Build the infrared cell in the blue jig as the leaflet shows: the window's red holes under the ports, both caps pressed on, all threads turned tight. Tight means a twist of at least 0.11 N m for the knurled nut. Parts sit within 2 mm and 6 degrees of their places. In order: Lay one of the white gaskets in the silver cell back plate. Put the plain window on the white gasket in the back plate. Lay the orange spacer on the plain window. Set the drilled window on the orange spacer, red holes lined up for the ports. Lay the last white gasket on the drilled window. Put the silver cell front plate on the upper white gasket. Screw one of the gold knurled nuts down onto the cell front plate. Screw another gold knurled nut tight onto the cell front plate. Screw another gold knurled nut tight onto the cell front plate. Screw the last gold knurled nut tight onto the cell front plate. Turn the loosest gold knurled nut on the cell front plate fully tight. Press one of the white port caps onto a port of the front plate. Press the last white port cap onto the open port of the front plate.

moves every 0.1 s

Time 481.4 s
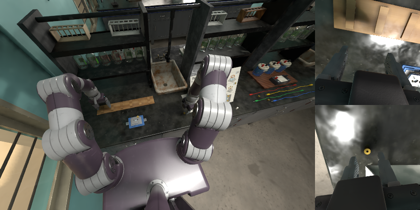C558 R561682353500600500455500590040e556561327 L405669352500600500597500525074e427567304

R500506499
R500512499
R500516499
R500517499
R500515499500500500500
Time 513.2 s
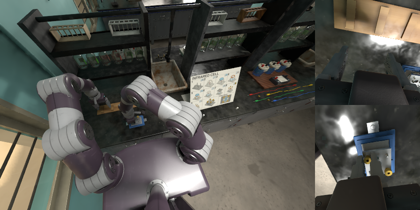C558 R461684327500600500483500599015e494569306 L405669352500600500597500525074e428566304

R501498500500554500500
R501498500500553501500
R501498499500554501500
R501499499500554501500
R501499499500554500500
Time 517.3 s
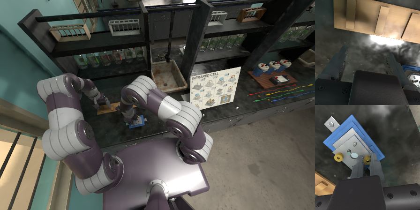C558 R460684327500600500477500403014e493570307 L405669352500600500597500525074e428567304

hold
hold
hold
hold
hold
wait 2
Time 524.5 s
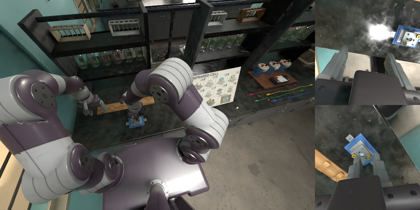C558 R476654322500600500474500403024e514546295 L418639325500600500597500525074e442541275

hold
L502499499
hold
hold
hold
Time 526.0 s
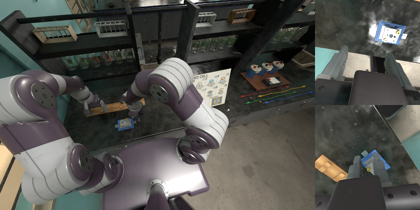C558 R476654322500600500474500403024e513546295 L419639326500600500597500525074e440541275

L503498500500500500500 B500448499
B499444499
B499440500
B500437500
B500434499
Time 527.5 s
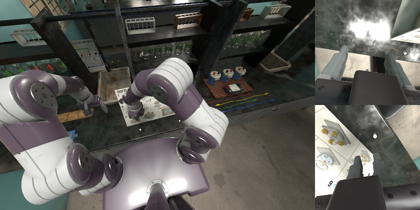C558 R476654322500600500474500403024e514546295 L418639325500600500597500525074e442541275

B499426499
B499428499
B500430499
B500433499
B500436500
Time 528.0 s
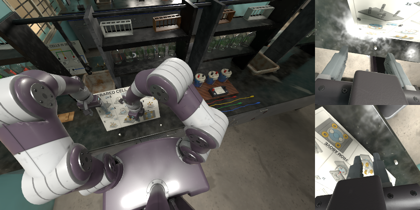C558 R476654322500600500474500403024e510546294 L418639325500600500597500525074e438541274

B500440500
B500444499
B499448499
B499452500
B500456500
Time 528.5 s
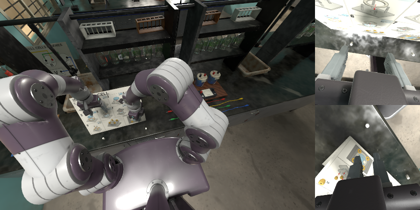C558 R476654322500600500474500403024e513546295 L418639325500600500597500525074e441541275

B500461499
B500467499
B500472500
B500477500
B500483500
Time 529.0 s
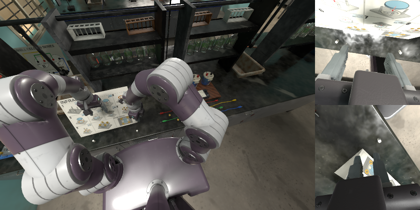C558 R476654322500600500474500403024e512546295 L418639325500600500597500525074e440541275

B500489500
L499499499
hold
hold
hold
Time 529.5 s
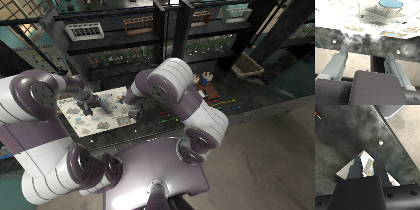C558 R476654322500600500474500403024e514546295 L418639325500600500597500525074e442541275

hold
hold
R510498501 L509502501500497500465
R521496503 L519506502500493500500
R538494505 L534512505500486500500
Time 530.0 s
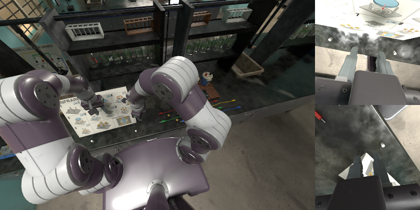C558 R482653323499600500474500403024e517545295 L423641326500600500595500532039e443541276

R553491508 L547516508500480501500
R563490510 L555519510500478500500
R566490510 L556520510500477500500
R566490510e530488493 L552520509501478500500e511506510
R566490511500500498500 L548519508501480499500e519510516
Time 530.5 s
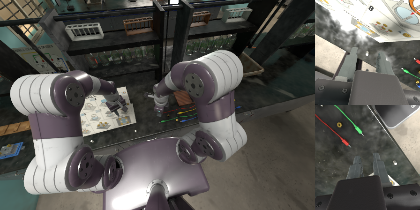C558 R513649329498600500474499403024e533539292 L450652332499600500575501566039e451545283

R566490511 L545517509501481499500
R566490510 L545517509500481499500
R567490510 L549519510501479499500
R567490510 L554521510501477500500
R567490510 L558522511501476500500
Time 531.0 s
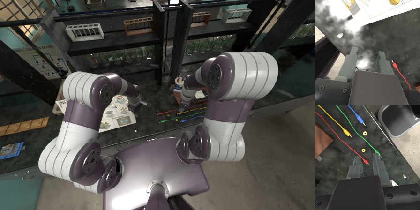C558 R543645335497600500474499403024e545536289 L473662337499600499549501587039e463553293

R567491509500500497500 L559522511501475499500
R564491509 L559522512501475499500
R559491509 L559523512501475499500
R545493506 L559523512501475499500
R529495503 L559523511502475499500
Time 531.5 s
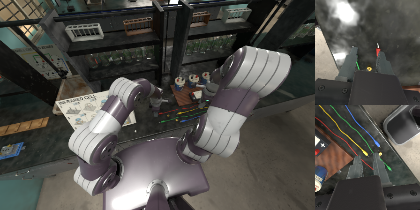C558 R574641340498600500474500403024e554537293 L507675344499600499501501600039e481567302

R514497501 L555521510502476499500
L549519509501479499500
L537514507501484498500
L524509505501490498500
L512504502501495499500
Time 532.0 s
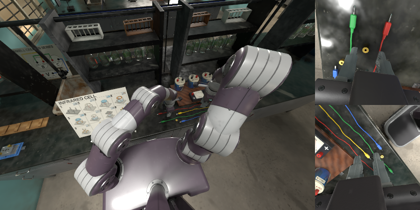C558 R577641341499600500474500403024e555538294 L526683348499600499471500596039e494581305

hold
hold
hold
hold
hold
R498499499 L498499500
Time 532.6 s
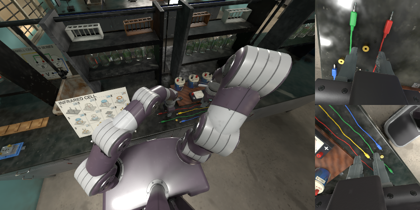C558 R577641341499600500474500403024e555538294 L527684348500600500471500596039e495582306

hold
L498499499
hold
L499499499
hold
L500503499
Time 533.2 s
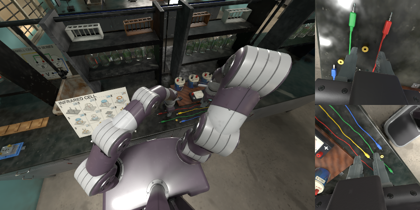C558 R576641341499600500474500403024e555538294 L527684349500600500471500596039e495582306

L502509498
L504514497
R499499499 L504517497
L502516498
L501514498
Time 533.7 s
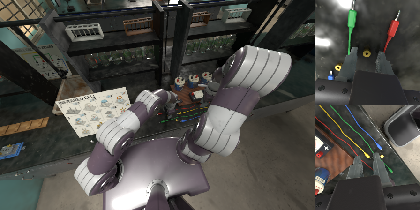C558 R576641341499600500474500403024e554538294 L528692348500600500471500596039e497588307

L500509498
L499504499
L499500499
hold
hold
L499499499500500499470
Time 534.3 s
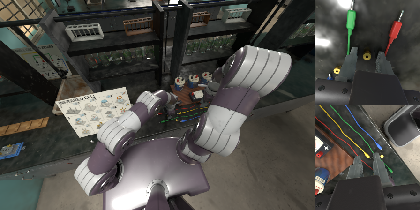C558 R576641341499600500474500403024e555538294 L528694348500600500471500596039e497590307

hold
hold
hold
L500494499
L500486499
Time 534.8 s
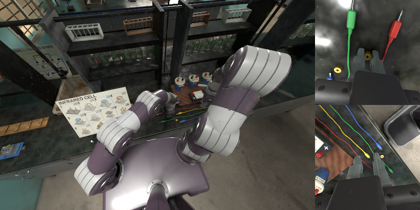C558 R576641341499600500474500403024e555538294 L528693348501600500471500596015e497589307

L499475499
L497466498
L488464494
L473471488
L457481483
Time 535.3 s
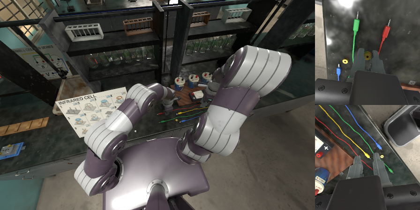C558 R576641341499600500474500403024e554538294 L521677345501600501471500596015e492575303

L445490478
L439496475
L437498474
L437498474
L437498474
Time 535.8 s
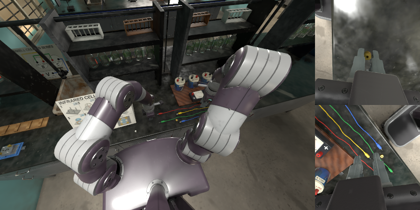C558 R576641341499600500474500403024e555538295 L490675333502600501471500596015e475562298

L439498475
L444498476
L449498478
L453499480
L454499481
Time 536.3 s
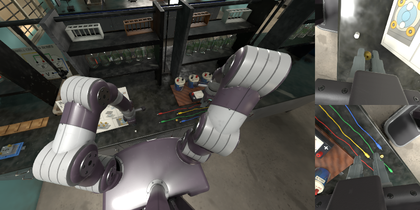C558 R577641341499600500474500403024e555538295 L463675322501600500471500596015e460555292

L454499481
L453498480
L452498480
L458499482
L468500487
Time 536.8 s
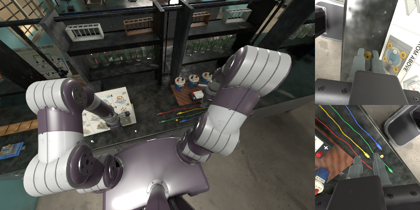C558 R577640341499600500474500403024e555538295 L441674313501600500471500596015e446553288

L480499492500500501500
L491499496
R500499499
hold
hold
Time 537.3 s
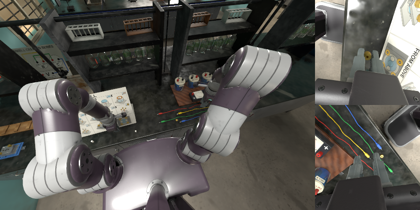C558 R576640341499600500474500403024e555538295 L437674311500600500471500596015e443553286

B500502500
B500509500
B500520500
B500532500
B500541501
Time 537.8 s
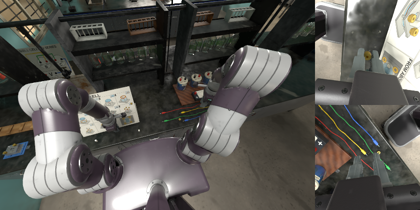C558 R575641341499600500474500403024e555537294 L436674311500600500471500596015e443553286

B501550501
B501557501
B500563501
B500567501
B501569501
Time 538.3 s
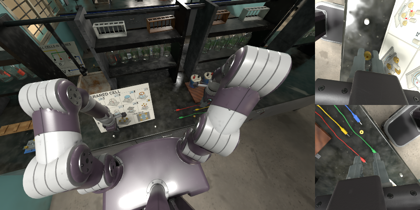C558 R576640341499600500474500403024e558538295 L437674311500600500471500596015e446553287

B501570501
B500569501
B500566501
B501560501
B501554501
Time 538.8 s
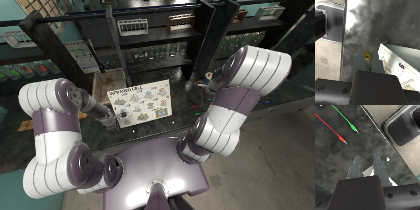C558 R577640341500600500474500403024e559538296 L437674312501600500471500596015e447553288

B500546501
B500537501
B500527501
B500517500
hold
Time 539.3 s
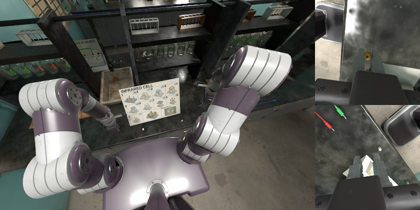C558 R577640341500600500474500403024e557538295 L438674312501600500471500596015e445553287

hold
hold
hold
hold
hold
